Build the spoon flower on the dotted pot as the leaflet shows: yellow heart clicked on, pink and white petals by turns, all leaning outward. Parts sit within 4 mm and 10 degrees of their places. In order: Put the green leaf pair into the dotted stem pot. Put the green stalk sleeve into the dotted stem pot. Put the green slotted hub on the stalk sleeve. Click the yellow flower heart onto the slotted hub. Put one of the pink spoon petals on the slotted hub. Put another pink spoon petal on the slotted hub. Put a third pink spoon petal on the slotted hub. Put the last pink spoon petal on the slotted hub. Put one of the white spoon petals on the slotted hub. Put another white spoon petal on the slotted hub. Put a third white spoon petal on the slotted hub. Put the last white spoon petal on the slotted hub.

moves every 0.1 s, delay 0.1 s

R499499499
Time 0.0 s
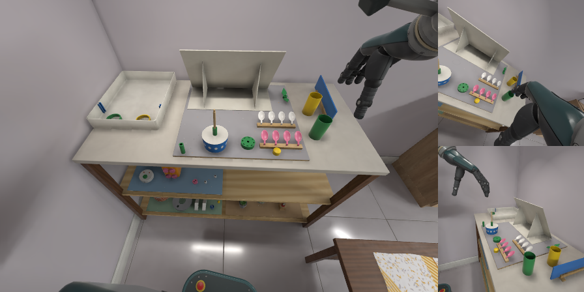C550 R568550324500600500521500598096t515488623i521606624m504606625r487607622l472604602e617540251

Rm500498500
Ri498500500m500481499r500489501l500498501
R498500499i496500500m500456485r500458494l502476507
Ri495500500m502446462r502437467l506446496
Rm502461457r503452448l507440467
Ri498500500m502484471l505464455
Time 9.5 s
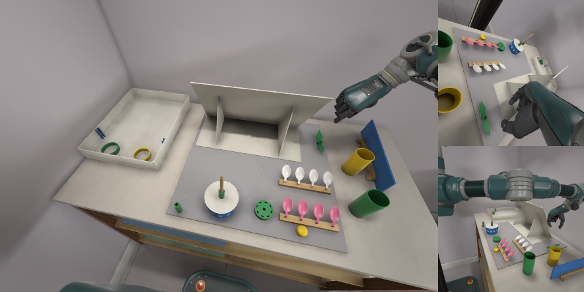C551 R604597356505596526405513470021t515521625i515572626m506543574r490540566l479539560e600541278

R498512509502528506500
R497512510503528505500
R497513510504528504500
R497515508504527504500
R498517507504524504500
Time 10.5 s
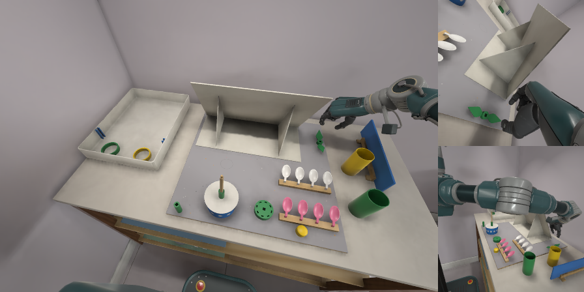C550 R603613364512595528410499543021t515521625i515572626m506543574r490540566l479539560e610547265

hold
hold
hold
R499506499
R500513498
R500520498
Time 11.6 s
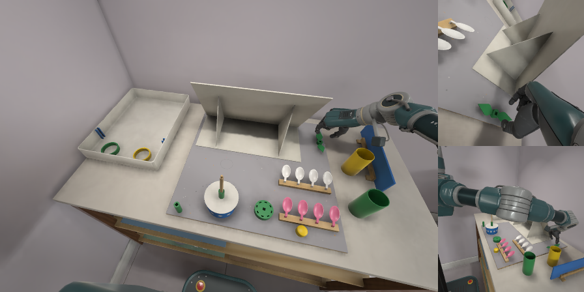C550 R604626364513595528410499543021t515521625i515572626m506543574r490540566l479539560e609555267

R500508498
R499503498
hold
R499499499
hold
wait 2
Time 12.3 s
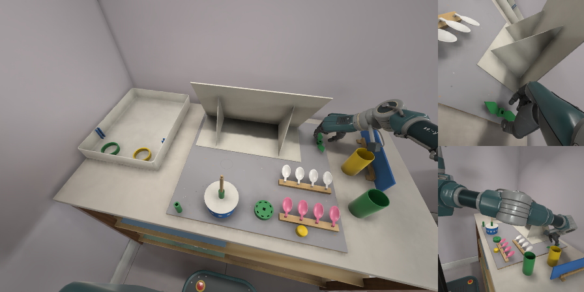C550 R605629363513595528410499543021t515521625i515572626m506543574r490540566l479539560e609556267

R498506499
R499513499
R499517499
R499513500
R498507500
R498502499
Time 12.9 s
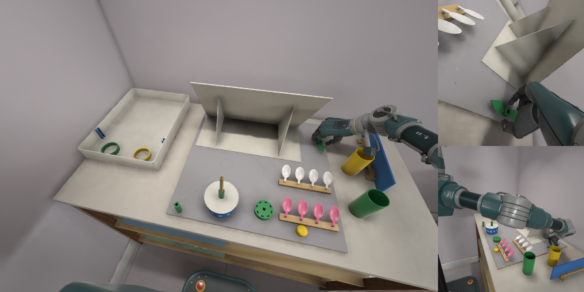C550 R605635364513595528410500543021t515521625i515572626m506543574r490540566l479539560e608559268

hold
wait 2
Rt500506500i499495500
hold
Rt500506500i500494500
Rt500505500i501494500
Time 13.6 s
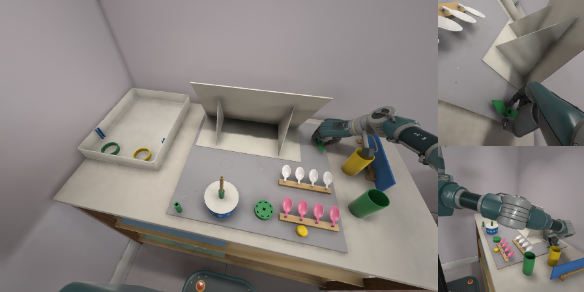C550 R605636364513595528410500543015t515526625i515568626m506543574r490540566l479539560e608560268

Rt500500499i501494500
Ri500493500
Ri500493500
Ri501493499
Rt501502500i501496499
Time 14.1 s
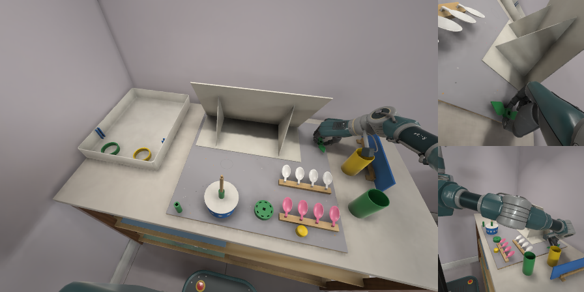C550 R605635364513595528410499543011t515525624i515560626m506543574r490540566l479539560e608560268

Rt501508499i501494498m500500499r500500498l500500499
Rt501513497i501491496m500500497r500500497l500500497
Rt501511498r500500497l501500497
Rt501506499i501495498m500500497r500500497
Rt501504499i501496499m500500497r500500497l500500498
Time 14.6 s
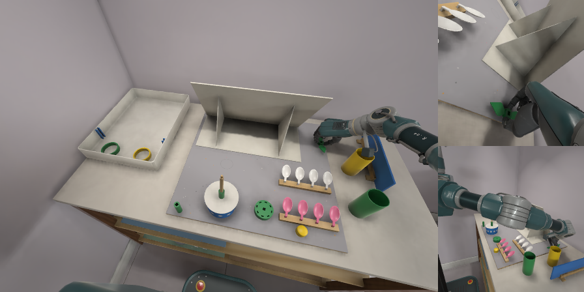C550 R605635364513595528410500543009t515527624i516558625m506543572r490540564l479539557e608560268

Rt501505499m500500497r500500497l500500498
Rm500500497r500501498l500501498
hold
hold
Ri500494498r499501499
hold
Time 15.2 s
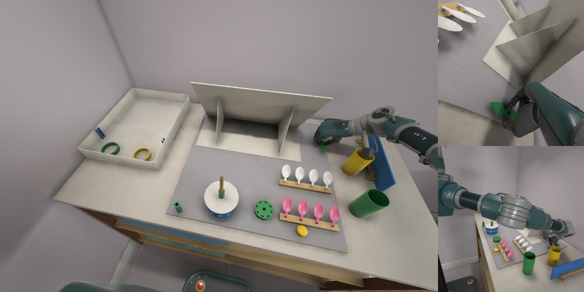C550 R605635364513595528410500543010t515526624i516559626m506544567r491541560l479540554e608560268

Rm500501499
Ri501495499
hold
hold
hold
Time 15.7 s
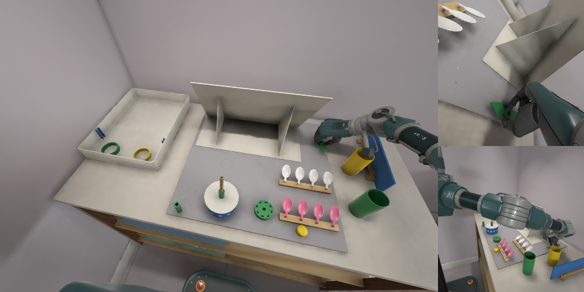C550 R605635364513595528410500543011t515526624i516559626m506545566r490541559l479540554e608560268

R498489498
R497479496500499500500
R493468487501496500500
R486466475501492499500e516478478
R481463465500488499500e517476471
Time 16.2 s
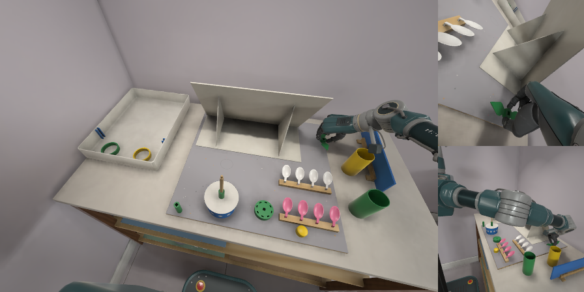C551 R602625359511595529407499538011t515526624i516559626m506545566r490541559l479540554e612553262

R478464460500486500500t501507499i501493498r500501499l500500499e515478470
R477464458500485500500t501508498i501492497m500500499r500501498l500501498e514482468
R477466457499485500500t501510498i501491497m500500498r500501498
R477464457499485500500t501511497i502490496m500500497r500501498l500501498
R476464458499485501500t501512497i502489496
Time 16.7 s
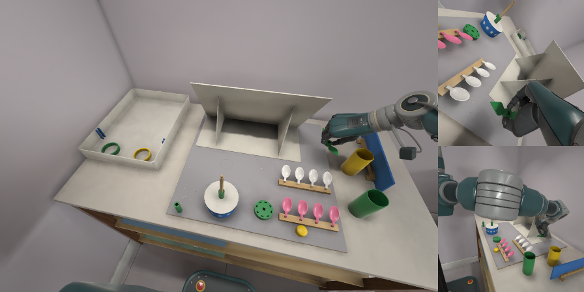C550 R592610341505595531401500516010t515527624i516559625m506545565r490542557l478541552e618545249

R476465458499485500500t501513497i502488496
R477465458499485500500
R477465457499485500500r500500499
R476465457499485500500t501512497
R473467459499485500500
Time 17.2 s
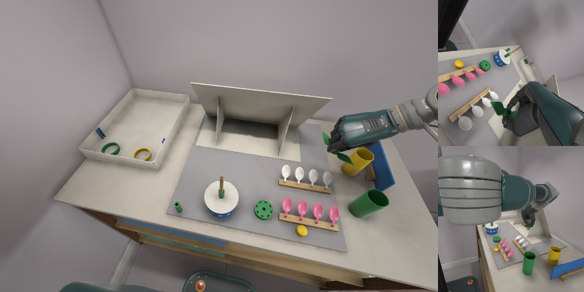C550 R579591319497595531401500489009t515527624i516559625m506545563r490543556l478542551e622542232

R468469462499484500500
R460476468499482501500
R452483475499481500500e498490510
R446492483499480500500e495487524
R443498490500481500500t501510498i501490497e492486533
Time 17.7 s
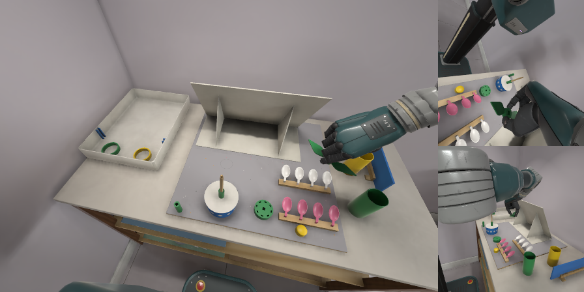C550 R558580305488595529409500459009t515527624i516559625m506545563r490543556l478542551e621538234

R442502494500481501500t501511497i501488496e489487540
R441503495499482501500t501510498i501490497
R441504495499482501500t501511497i502488496
R442504495500482500500t501512497
R442504495501482500500
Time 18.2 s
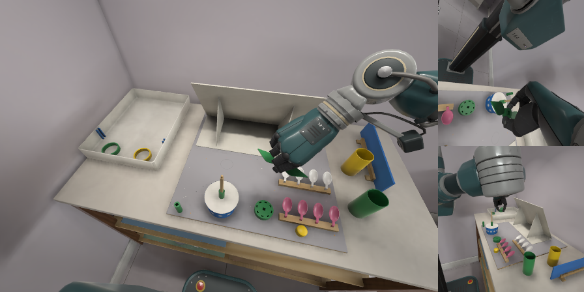C550 R532582302480595523424499435009t515527624i516559626m506545563r490543556l478542551e616533252

R442504496500483501500t501510498i501490497e468492549
R446505496500484501500t501509498i501491497
R453506497500486501500t501510498i502490497
R468511497500490501500t501511497i502488496
R483515498500495500500t501510497i502489496
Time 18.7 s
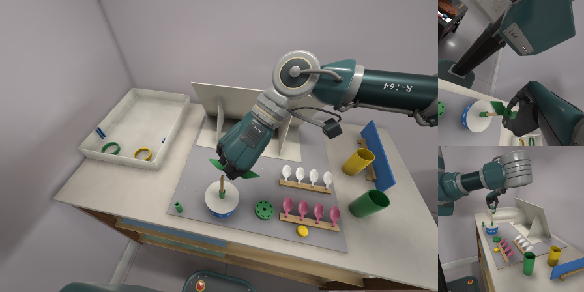C550 R506584301474595517445500417010t515527624i516559626m506545563r490543556l478542551e600529276

R494511498501498500500t501509498i501491497
Rt500505499i500495499
Rm500500501r500500501l501500501
R499500499t501505499m500500502r500500502l501499502
Ri501494498
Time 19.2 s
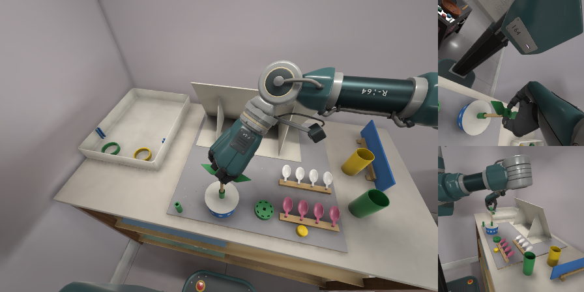C550 R503588301473595516447500415010t515527624i515560626m507544564r490543557l479541552e596531280

hold
hold
R497501500499500500500
R496502501498499500500
R494502502498498500500
